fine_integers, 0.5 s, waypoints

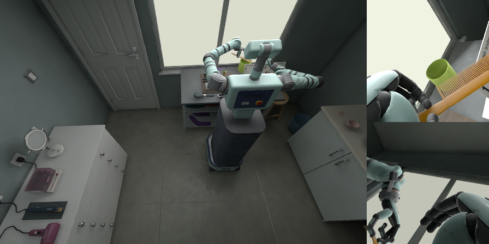R 444 -232 1148, 61 74 -29, 21 21 96, 30, tips 13 18 104, 18 61 106, 4 61 105. L 553 -71 1121, -8 -10 -99, -86 51 1, 4, tips 14 -27 91, 15 -49 92, 5 -38 53. Base. Camera -789 454 1996, 57 2 -82, -2 -100 -4
44426,-23182,114835,7939,21105,15763,3006,1258,1812,10436,1793,6082,10551,372,6075,10531,55319,-7109,112100,14897,-26275,786,391,1412,-2714,9086,1524,-4901,9190,497,-3829,5306,0,0,0

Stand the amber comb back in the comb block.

45933,-22460,109026,3778,16757,19543,2979,1255,1837,10475,1791,6046,10472,294,6103,10526,55346,-7131,112085,14896,-26277,777,0,1480,-3318,8789,1624,-4379,8950,498,-3832,5298,-4,17,1
